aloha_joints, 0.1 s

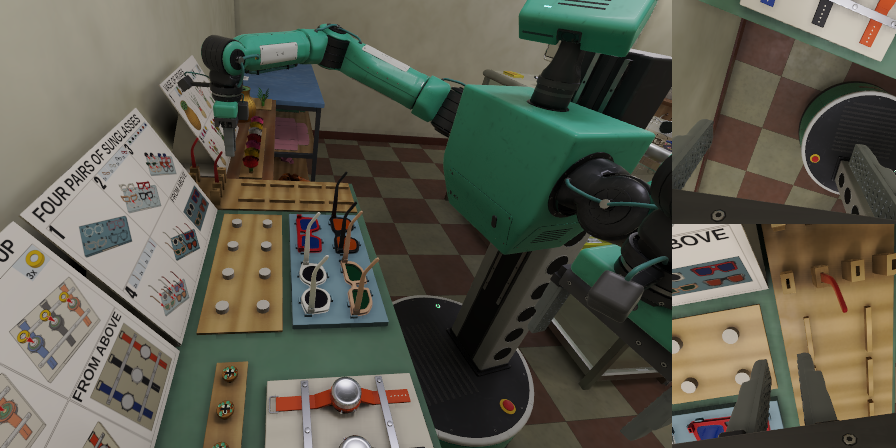R joints 111 40 -107 81 -74 89 -131, 674 -275 161, 0 0 -100, -17 -98 0, 22. L joints 19 114 -4 125 118 -90 30, 367 446 223, 0 0 -100, 0 -100 0, 110. Torso joints 476. Base. Camera 710 563 524, -31 -77 -57, -95 30 11
[0.339, 1.998, -0.071, 2.181, 2.067, -1.567, 0.521, 1.00, 1.932, 0.696, -1.865, 1.413, -1.289, 1.560, -2.292, 0.20, 0.476, 0.000, 0.000, 0.000]

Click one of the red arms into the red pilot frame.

[0.339, 1.998, -0.072, 2.181, 2.066, -1.567, 0.521, 1.00, 1.906, 0.715, -1.864, 1.307, -1.315, 1.570, -2.411, 0.20, 0.476, 0.000, 0.000, 0.000]
